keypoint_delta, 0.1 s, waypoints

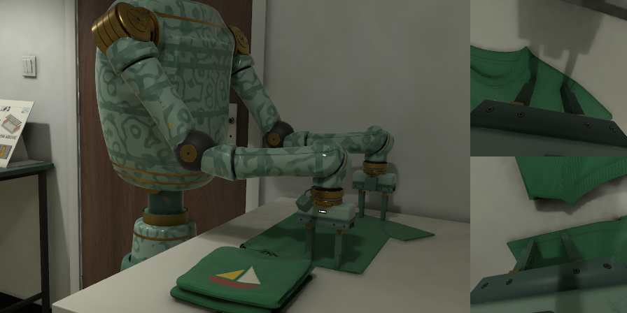R 198 369 1042, 0 100 -1, -88 1 48, 49. L 398 369 1417, 1 100 0, 88 -1 -48, 49. Base. Camera 1165, 0 15 99, 100 -3 0

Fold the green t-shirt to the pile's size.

R500503500501501501501501501 L501503500498502501498500501 B500500500
